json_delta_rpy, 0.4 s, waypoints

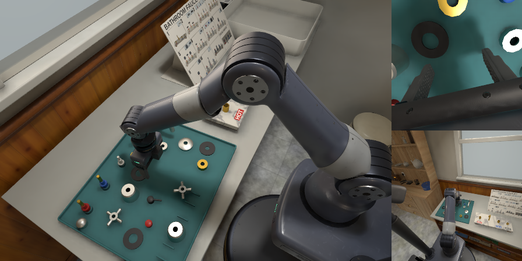R 581 153 39, 0 1 -100, 17 -99 -1, 78. Base. Camera 250 404 749, 31 -50 -81, -86 -51 -2

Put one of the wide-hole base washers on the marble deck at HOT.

{"arm": {"position": {"x": 13.7, "y": 19.2, "z": 9.4}, "rotation": {"roll": -0.2, "pitch": -0.4, "yaw": 23.2}}}
